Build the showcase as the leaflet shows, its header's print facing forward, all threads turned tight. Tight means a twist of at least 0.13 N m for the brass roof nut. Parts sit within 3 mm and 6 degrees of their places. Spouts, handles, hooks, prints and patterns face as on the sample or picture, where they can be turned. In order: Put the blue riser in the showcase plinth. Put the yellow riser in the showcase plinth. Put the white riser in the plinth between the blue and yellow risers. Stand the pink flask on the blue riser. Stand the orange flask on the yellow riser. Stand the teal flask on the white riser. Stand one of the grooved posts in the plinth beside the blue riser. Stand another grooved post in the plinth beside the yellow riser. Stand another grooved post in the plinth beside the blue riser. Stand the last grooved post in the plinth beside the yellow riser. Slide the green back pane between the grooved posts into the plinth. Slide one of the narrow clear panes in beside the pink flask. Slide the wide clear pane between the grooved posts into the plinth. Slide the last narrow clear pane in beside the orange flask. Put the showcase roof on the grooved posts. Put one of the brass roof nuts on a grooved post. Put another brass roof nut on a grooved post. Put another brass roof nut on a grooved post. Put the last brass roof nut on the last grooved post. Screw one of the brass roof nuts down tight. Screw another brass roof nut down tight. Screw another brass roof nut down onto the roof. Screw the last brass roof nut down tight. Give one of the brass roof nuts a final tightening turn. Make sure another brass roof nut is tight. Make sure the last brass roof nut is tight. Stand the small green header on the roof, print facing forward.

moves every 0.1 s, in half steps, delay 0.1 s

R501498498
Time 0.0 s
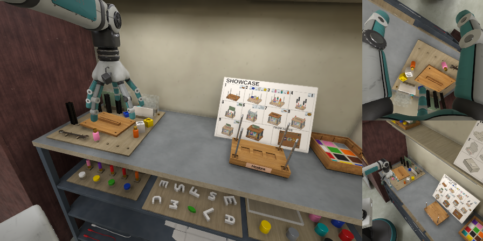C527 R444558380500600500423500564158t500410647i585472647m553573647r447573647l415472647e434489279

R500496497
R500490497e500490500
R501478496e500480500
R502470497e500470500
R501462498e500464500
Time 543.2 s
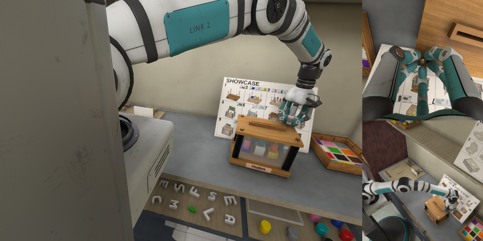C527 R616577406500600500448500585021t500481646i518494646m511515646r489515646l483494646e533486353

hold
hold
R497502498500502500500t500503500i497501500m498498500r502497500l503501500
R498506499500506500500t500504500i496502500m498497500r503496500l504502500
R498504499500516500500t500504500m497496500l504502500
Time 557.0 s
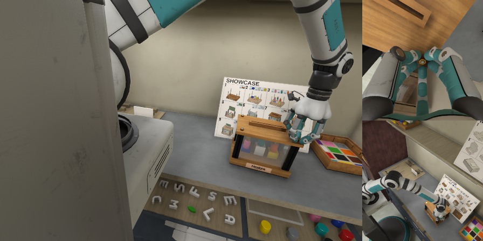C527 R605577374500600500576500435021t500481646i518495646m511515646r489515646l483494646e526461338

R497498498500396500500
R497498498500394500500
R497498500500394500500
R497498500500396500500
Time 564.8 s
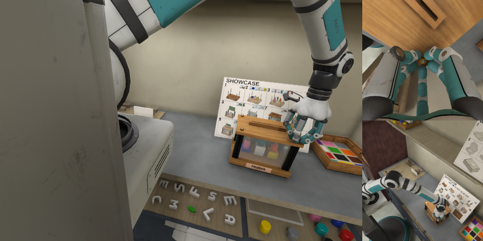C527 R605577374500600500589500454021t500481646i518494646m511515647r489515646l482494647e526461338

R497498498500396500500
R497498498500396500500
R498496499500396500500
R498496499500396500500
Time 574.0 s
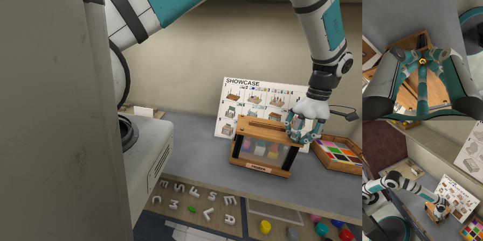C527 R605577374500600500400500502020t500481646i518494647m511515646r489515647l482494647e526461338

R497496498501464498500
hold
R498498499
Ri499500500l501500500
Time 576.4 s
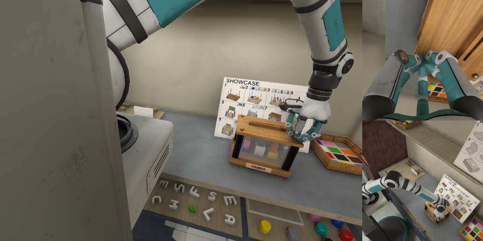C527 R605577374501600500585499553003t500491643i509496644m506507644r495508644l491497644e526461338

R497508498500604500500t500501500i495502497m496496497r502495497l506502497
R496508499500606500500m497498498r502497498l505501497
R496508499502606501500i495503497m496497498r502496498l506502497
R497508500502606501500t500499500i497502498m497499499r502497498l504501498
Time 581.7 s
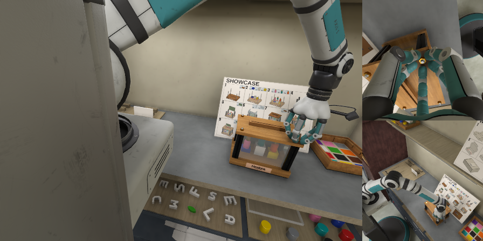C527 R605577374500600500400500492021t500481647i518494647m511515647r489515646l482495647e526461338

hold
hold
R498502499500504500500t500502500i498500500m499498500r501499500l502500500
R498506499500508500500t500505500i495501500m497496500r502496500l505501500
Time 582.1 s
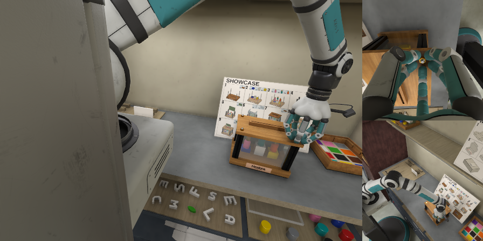C527 R605577374500600500403500476021t500481647i518494647m511515647r489515646l482495647e526461338

R498504499500516500500t500505500m497496500
R498504499500528500500t500504500i496501500m497496500r503496500l505501500
R497504498500558500500t500509495i488504493m492489493r508490493l512504493
R497504498500586500500t500516490i478508485m486481485r514482485l522507485
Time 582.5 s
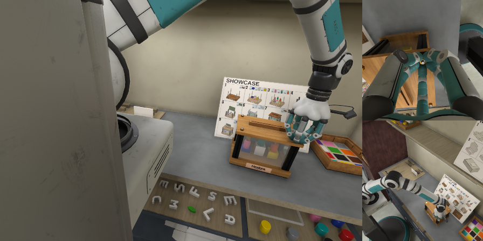C527 R605577374500600500401500488012t500486647i513495647m509512647r491512647l487496647e526461338

R498502499500600500500r512483486
R497504498500604500500t500507496i490504494m493490493r506492494l510501494
R498506499500604500500t500503498m494492494r505493495l509502494
R498506499500604500500r504493495
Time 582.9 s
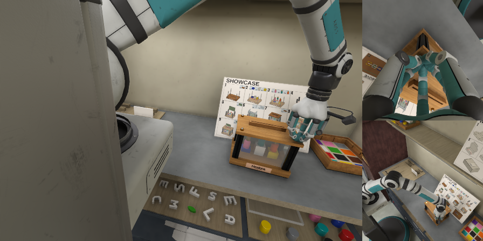C527 R605577374500600500411500546001t500493643i509496644m506507644r495508643l491498644e526461338

R498506499502604501500m494493494
R497506498502604501500l509502495
R497506498500604500500
R498506499500604500500m494493494r505493495l510501494
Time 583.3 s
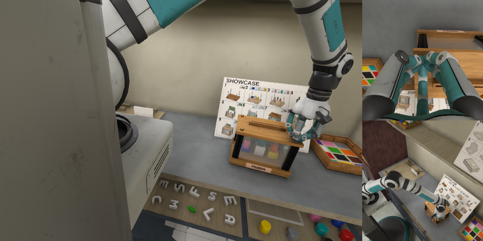C527 R605577374500600500469500595001t500492643i509498644m506507644r495507643l491499644e526461338

R498506499500604500500l510502494
R497506498500604500500
R497506498500604500500t500504498
R497506498502604501500
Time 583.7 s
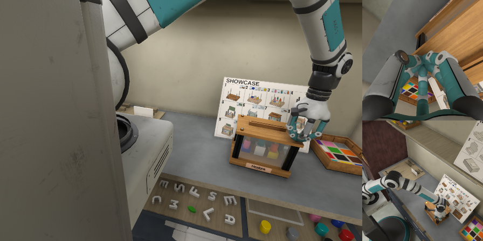C527 R605577374501600500552500585001t500492643i509497644m505506643r495507643l491498644e526461338

R497506498502602501500
R497506498500602500500
R496506499500604500500m494493495
R496506499500604500500
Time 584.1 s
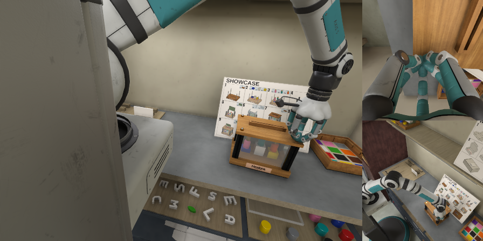C527 R605577374500600500597500526001t500492643i509497644m506506643r495507643l491498644e526461338

R497506500500604500500t500495503i503499502m502504503r497503503l497498502
R497506500502598501500t500498501i498501499m499499499r500499500l502500499
R498506499502562501500t500500501i497501499m498498499r501498499l504500499
Rt500502499i495502497l504499498
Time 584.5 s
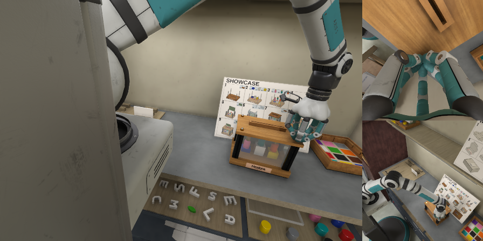C527 R605577374500600500588500453004t500489645i510496645m506508645r495508644l490498644e526461338

R496506499500504500500l504500498
Rt500502499m497497498l505500498
Rr501497498l504501498
Ri497501499m498498499r501498499l503501499
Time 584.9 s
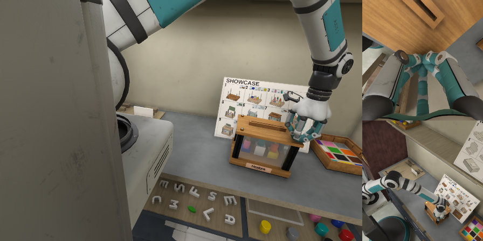C527 R605577374500600500583500445003t500490645i509497644m506507645r495508644l491497644e526461338

R498504499500498500500t500501500i499500500m499499500r500499500l501500500
R498502499500494500500t500499500i500499500m500501500r499500500l499500500
R496500499500486500500i501500500
R496498499500474500500t500499500m501501500r499500500l499500500
R497496498500446500500t500498500i502499500m501502500r499501500l498500500
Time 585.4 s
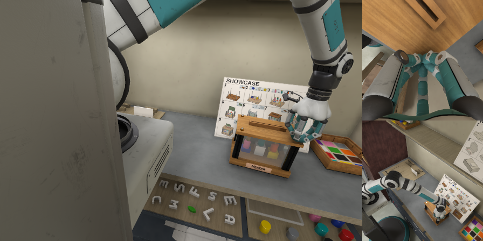C527 R605577374500600500585500447006t500489645i509496645m507508645r494510645l490497644e526461338

R498496499500418500500t500495500i505498500m503504500r497503500l495498500
R498496499500406500500t500494501i506498501m503505500r497504501l495498501
R497498498500404500500m502504501r497504501l495498502
R497498498500404500500t500497501i504499501m502503501
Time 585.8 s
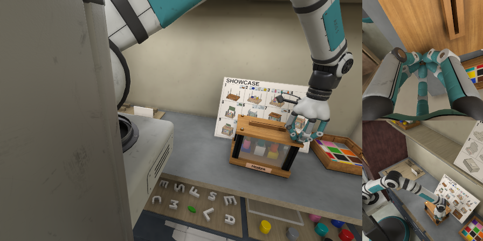C527 R605577375500600500600500501014t500484645i514495645m509512645r492512645l486496644e526461338

R497498498500404500500i502500501r498502501
R498496499500404500500
R498496499500404500500i501500501
R498498499500404500500l499500500
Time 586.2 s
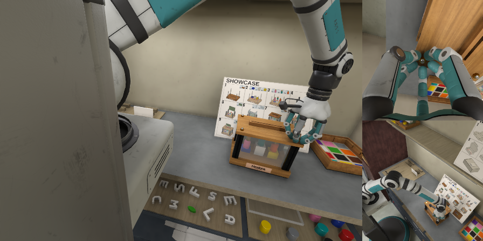C527 R605577374500600500575500567020t500482646i517494646m511515646r489515646l483494646e526461338

R497498498500404500500
R497498498500404500500
R497498498500404500500
R496498499500402500500
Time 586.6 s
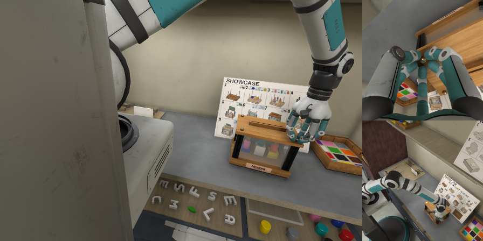C527 R605577374500600500521500598021t500482646i518494647m511515646r489515646l482494646e526461338

R497498500501410498500
R498498499501444498500
R497498498500480500500
hold
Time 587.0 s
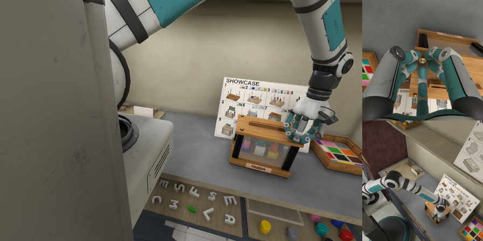C527 R605577374500600500453500588021t500482646i518494647m511515646r489515646l482494646e526461338

hold
R498500499500504500500t500501500i498501499m499499500r501499500l501500500
R498504499500508500500t500504500i495502499m497497500r502497500l504501500
R498504499500514500500i495502500
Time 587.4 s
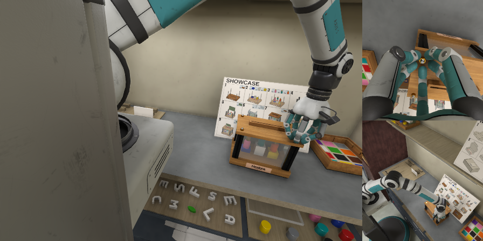C527 R605577374500600500453500588021t500482646i518494647m511515646r489515646l482494646e526461338

R498502499500522500500t500504500i496501500m497496500r503496500l504501500
R497502498500528500500i498500500m499498500r501498500
R497504498500532500500t500504498i493502496m496494496r504494496l507502496
R497506498500534500500
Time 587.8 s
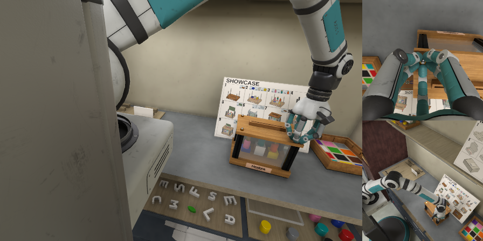C527 R605577374500600500466500594012t500486646i513495646m508511646r492512646l486496646e526462338

R496510499500536500500t500504498i493503497m496495497r504495497l506502497
R497512500500538500500i494503497r503496498
R497516500500544500500
R497516500500566500500
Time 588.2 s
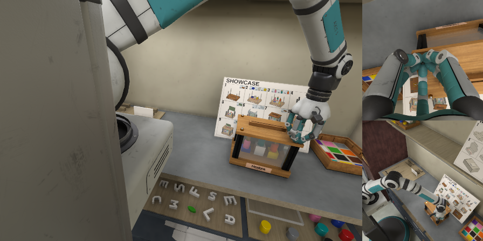C527 R605578374500600500492500600008t500488645i511495645m508509645r494510645l489496645e526462338

R497516500500590500500m496496497
R497516500500602500500
R497516500500606500500
R497516500502606501500
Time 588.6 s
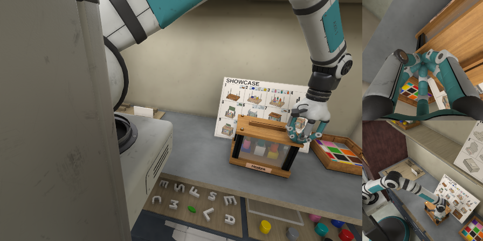C527 R605578374500600500550500586007t500488645i511495645m508508645r494510645l489497645e526462338

R497516500502606501500
R497516500500606500500i496505498m494498498r501494498l506499498
R497516500500606500500
R497516500500606500500
